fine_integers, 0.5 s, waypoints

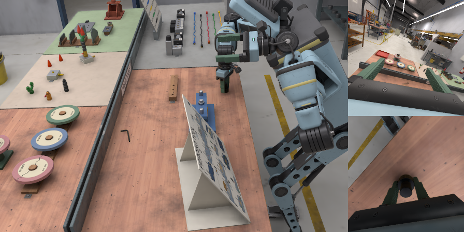R 356 -204 23, 0 0 -100, 49 87 0, 39. L 413 410 512, 99 -11 -7, -10 -98 16, 110. Base. Camera 477 1587 1013, 7 -84 -54, -100 -5 -7
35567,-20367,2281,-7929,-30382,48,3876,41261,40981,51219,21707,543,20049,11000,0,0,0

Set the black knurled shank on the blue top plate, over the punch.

36387,-14189,8419,-3331,-31333,-125,2696,41228,41005,51236,21707,544,20055,11000,24,17,0
